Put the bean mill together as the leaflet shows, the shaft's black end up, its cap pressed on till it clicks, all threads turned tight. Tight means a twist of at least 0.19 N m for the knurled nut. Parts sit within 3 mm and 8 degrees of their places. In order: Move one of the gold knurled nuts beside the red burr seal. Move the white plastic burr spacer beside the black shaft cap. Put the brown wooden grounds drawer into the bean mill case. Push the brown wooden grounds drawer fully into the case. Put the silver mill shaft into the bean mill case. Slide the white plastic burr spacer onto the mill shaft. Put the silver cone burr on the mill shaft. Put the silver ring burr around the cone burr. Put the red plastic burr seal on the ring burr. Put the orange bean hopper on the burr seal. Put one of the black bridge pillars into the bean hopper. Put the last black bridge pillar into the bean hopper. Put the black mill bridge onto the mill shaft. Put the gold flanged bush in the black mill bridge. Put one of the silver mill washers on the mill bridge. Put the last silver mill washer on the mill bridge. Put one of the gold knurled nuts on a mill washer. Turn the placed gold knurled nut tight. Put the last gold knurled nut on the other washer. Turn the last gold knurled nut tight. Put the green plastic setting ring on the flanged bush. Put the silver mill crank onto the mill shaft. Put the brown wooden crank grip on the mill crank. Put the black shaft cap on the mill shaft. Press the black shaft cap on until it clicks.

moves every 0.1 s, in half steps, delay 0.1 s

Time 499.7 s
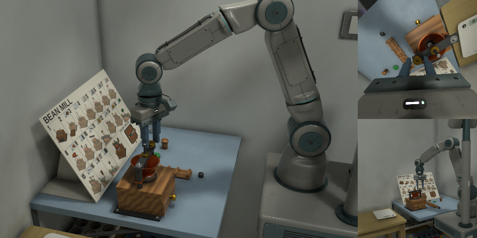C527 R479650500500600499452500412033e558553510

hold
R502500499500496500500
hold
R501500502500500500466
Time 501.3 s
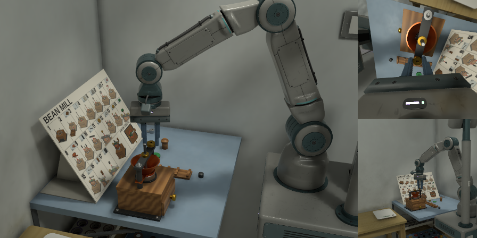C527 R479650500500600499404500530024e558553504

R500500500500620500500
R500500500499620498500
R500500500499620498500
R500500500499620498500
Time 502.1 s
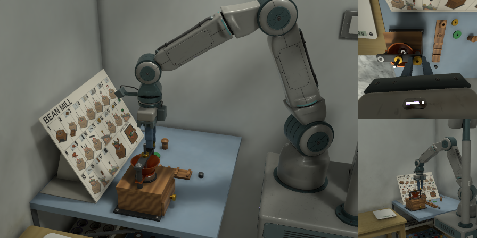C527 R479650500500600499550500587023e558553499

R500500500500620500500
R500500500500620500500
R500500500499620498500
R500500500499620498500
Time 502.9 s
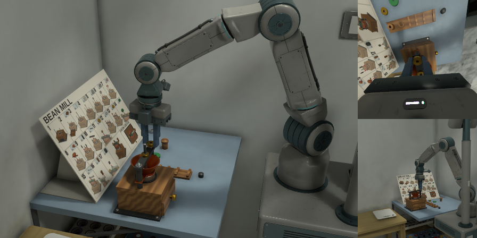C527 R479650501500600499581500442023e558554491

R500500500499620498500e498506470
R500500500500612500510
R499498498500570500500
R500498500500526500500
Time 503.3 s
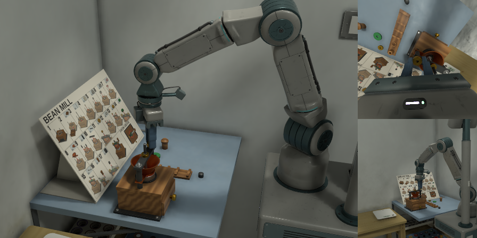C527 R479650500500600499521499402033e558555486

hold
R500502500500492500500
R500502500500450500500
R500500500500406500500
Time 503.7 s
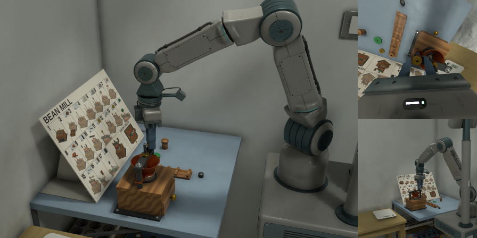C527 R479650500500600499533499406033e558555487

R500498500500384500500
R500500500500380500500
R500500500500380500500
R501500502500380500500
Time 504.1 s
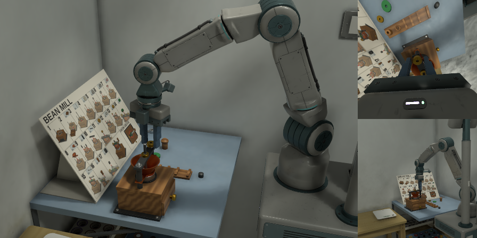C527 R479650500501600499597499475033e558554492

R501500502501380502500
R500500500500380500500
R500498500500380500500
R500500500498380501500
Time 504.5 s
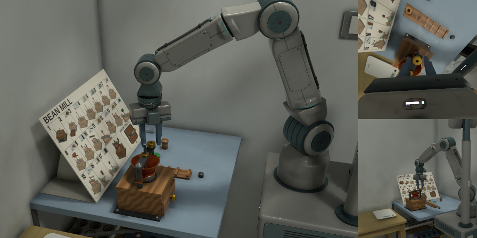C527 R479650500501600500586500551033e558553496

R500500500498380501500
R500500500500380500500
R500500500501380502500
R500500500501380502500
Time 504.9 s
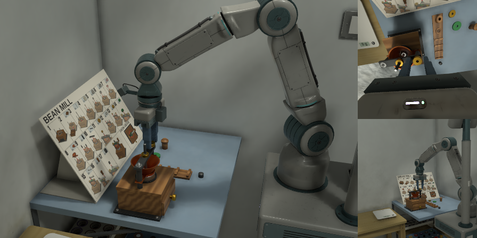C527 R479650500500600499504501600033e558553500

R500500500500378500500
R500500500500380500500
R500500500500380500500
R500500500500380500500
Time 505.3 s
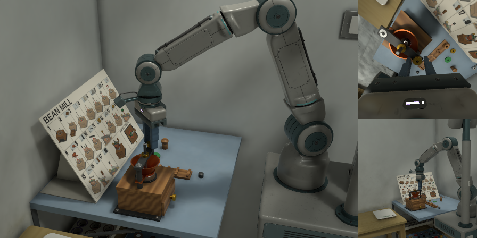C527 R479650500500600499432501573033e558553503

R500500500500380500500
R500500500501380502500e501500507
R501500502500380503500
R500500500500380500500
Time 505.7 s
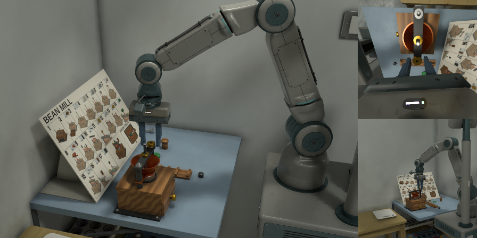C527 R479650500500600499400500493033e558553505

R500500500500380500500
R500500500500380500500
R501500502500380500500
R500500500498388501500
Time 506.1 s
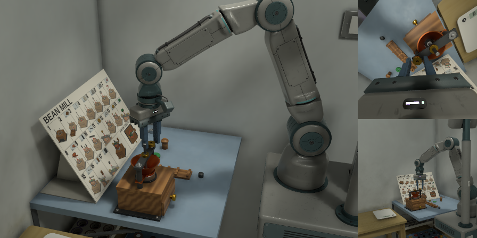C527 R479650500501600500443500418033e558553509

R500500500498428501500
hold
R500500500500496500500
hold
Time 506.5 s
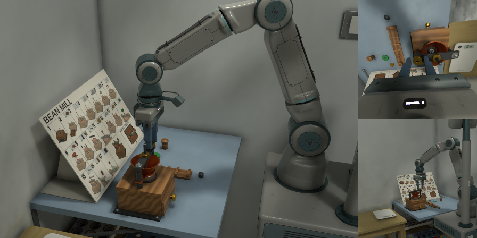C527 R479650500500600499472499404033e558553510

R500500500500500500466
hold
hold
hold
R500500500500508500500
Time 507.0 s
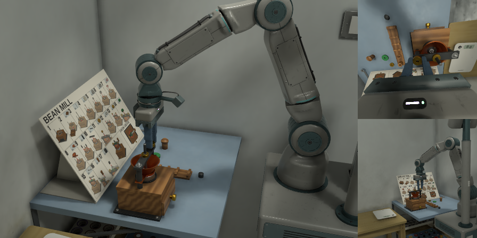C527 R479650500500600499472499404024e558553510

R500500500500548500500
R500500500500592500500
R500500500500612500500
R500500500500614500500
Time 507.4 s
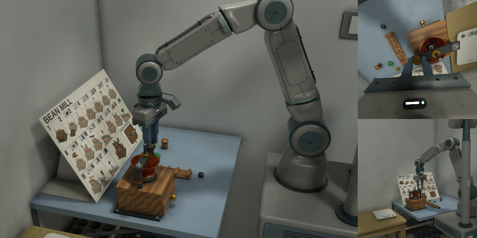C527 R479650500500600499425499434024e558553508

R500500500499616498500
R500500500499616498500
R500500500500616497500
R500500500500616497500e500500479
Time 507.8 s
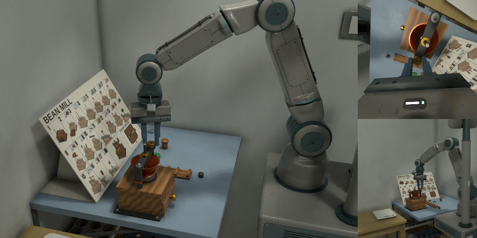C527 R479650500500600499400500502024e558553505

R500500500500616500500
R500498500500616500500
R500498500499616498500
R500498500499616498500
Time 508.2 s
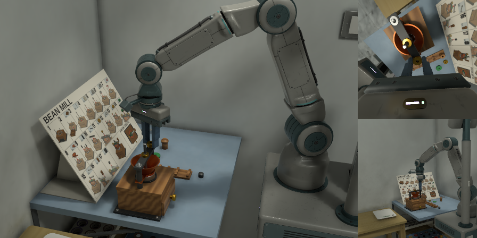C527 R479650500500600499437500577024e558553501

R500500500499614498500
R500500500500614500500
R500500500500616500500
R500498500499616498500
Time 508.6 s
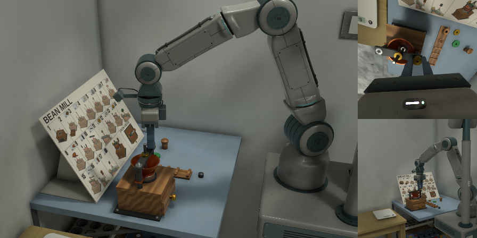C527 R479650500500600499517501599024e558553499

R500498500499616498500
R500498500500616500500
R500498500500616500500
R500500500500616500500
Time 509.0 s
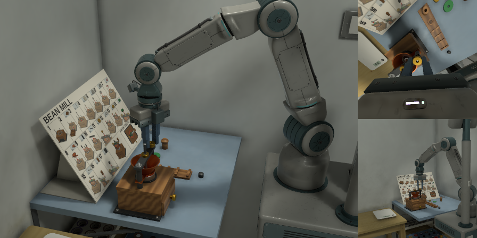C527 R479650500500600499591500542024e558553496

R500500500500616500500e499502477
R500500500499616498500
R500498500499616498500
R500498500500614500500
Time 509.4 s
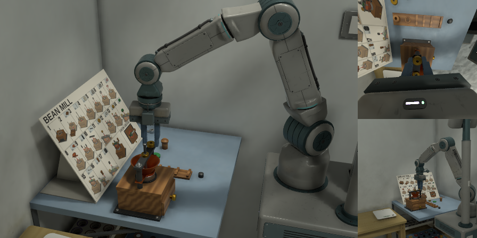C527 R479650500500600499595500468024e558554492

R500500500500614500500
R500500500500608500510
R500498500499568498500
R500498500499526498500
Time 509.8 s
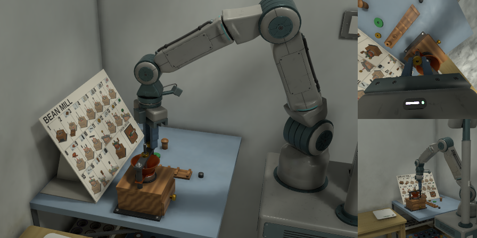C527 R479650500500600499544500410034e558554488

hold
R500502500500492500500
R500502500501452502500
R501500502501412502500
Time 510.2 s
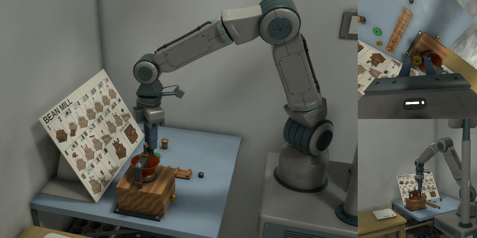C527 R479650500500600499545499411034e558554489

R501498502500394500500
R500500500500390500500
R499500498500388500500
R500500500500388500500
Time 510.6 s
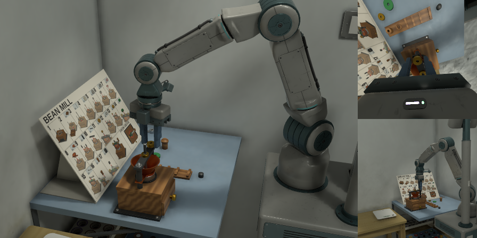C527 R479650500500600499598499479034e558553493

R501500502500390500500
R500500500500390500500
R500498500500390500500
R500500500498390501500
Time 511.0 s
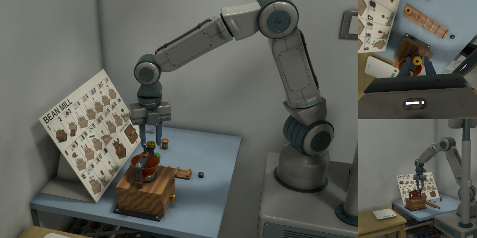C527 R479650500501600500582500557034e558553497

R500500500498388501500
R500500500501388502500
R500500500501390502500e500500506
R501500502500390500500
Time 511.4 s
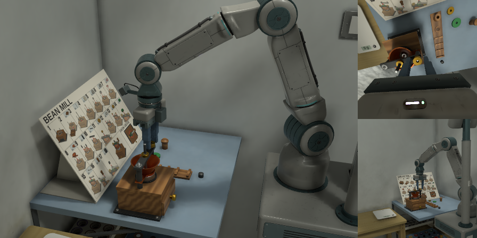C527 R479650500500600499524500597034e558553499

R500500500500390500500
R498500501500388500500
R500500500500388500500
R500500500500390500500
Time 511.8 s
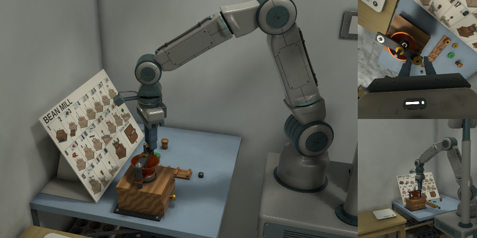C527 R479650500500600499444501583034e558553502

R500500500501390502500
R500500500501388502500
R500500500500388500500
R501500502500390500500
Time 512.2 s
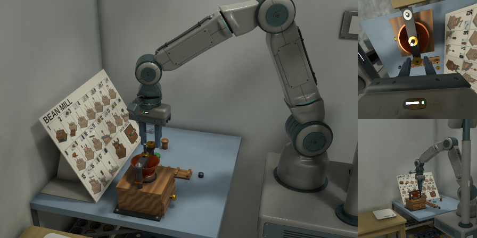C527 R479650500500600500401500515034e558553505

R500500500500390500500
R502500499498390501500
R500500500498390501500
R500500500500396500500
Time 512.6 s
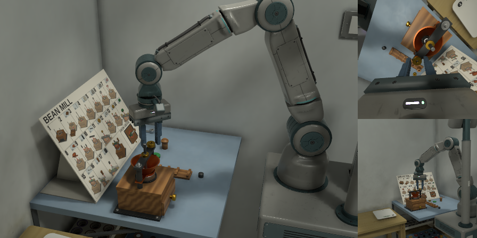C527 R479650500500600499421500438034e558553508

R500500500500434500500
R500500500500476500500
hold
hold
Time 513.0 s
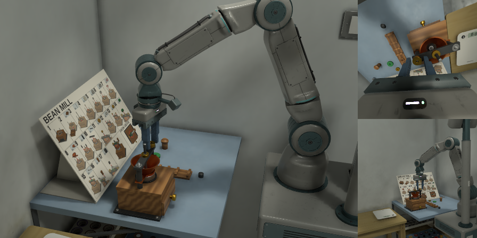C527 R479650500501600499451500413034e557553509

R500500500500502500466
hold
hold
hold
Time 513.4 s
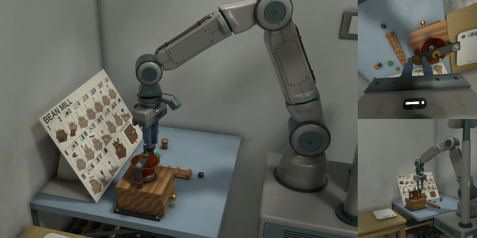C527 R479650500501600499451500413024e557553509

R500500500500508500500
R500500500500548500500
R500500500500594500500
R500500500500616500500
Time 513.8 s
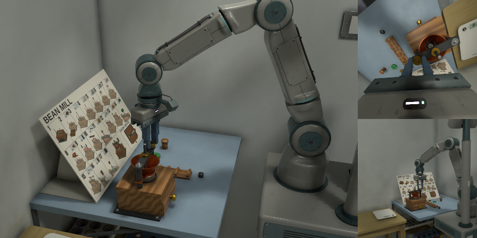C527 R479650500500600499424500435024e557553508

R500500500500620500500e502500477
R500500500500620500500
R500500500500620500500
R500500500499620498500
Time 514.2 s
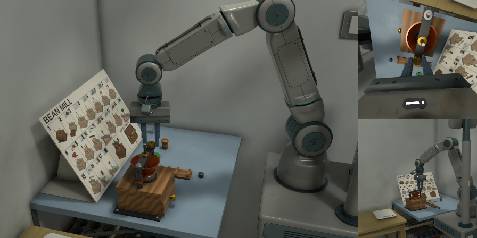C527 R479650500500600499404500529024e558553504

R500500500499620498500
R500500500499620498500
R500500500499620498500
R500500500499620498500
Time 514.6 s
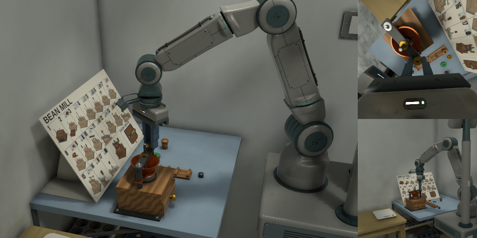C527 R479650500500600499453501588024e558553501

R500500500499620498500
R500500500499620498500
R500500500499622498500
R500500500499622498500
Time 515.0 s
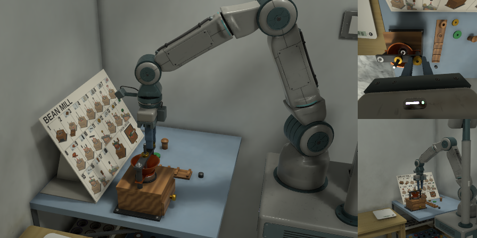C527 R479650500500600499539500592024e558553499

R500500500500620500500
R500500500500620500500
R500500500500620500500e500502476
R500500500500620500500
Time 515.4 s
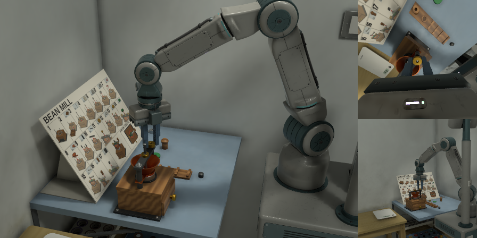C527 R479650501500600499596500527024e558553495

R500500500500620500500
R500500500499620498500
R500500500499620498500
R500500500500620500500
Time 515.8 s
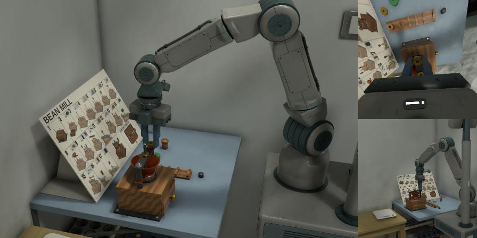C527 R479650501500600499581499442024e558554490

R500500500500612500510
R500498500500570500500
R500500500500526500500
R500500500
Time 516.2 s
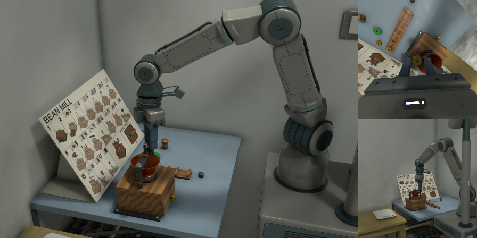C527 R479650500500600499540499408034e558554488

R500500500500492500500
R500500500500450500500
R500500500500406500500
R500500500500384500500
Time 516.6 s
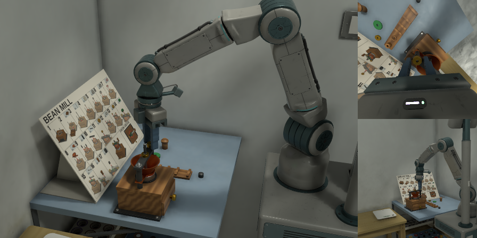C527 R479650500500600499569499428034e558554490

R500498500500380500500
R501498502500380500500
R501500502500380500500
R500502500500380500500
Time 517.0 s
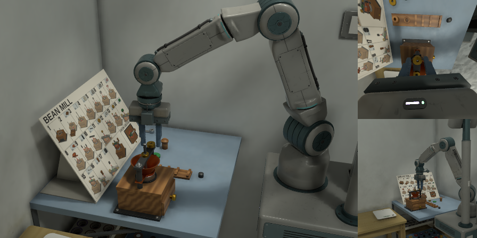C527 R479650500501600499598499520034e558553494

R499500498498380501500
R500500500498380501500
R501500502501380502500
R500500500501380502500
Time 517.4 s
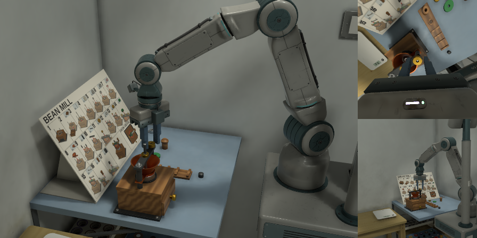C527 R479650500500600500546500589034e558553498

R500500500500380500500
R498500501500380500500
R500500500500380500500e499500508
R500500500500380500500
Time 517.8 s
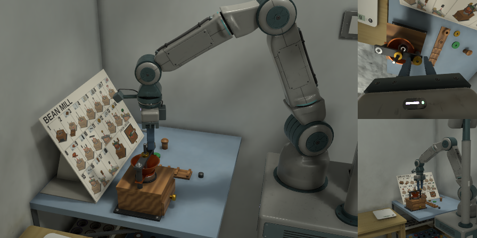C527 R479650500500600499470501596034e558553501

R500500500500380500500
R500500503500380500500
R500500500501380502500
R502500499500380503500
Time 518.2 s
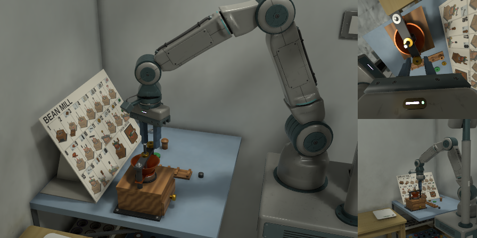C527 R479650500500600500407500537034e558553504

R502500499500380500500
R500500503500380500500
R498500501500380500500
R500500500500380500500
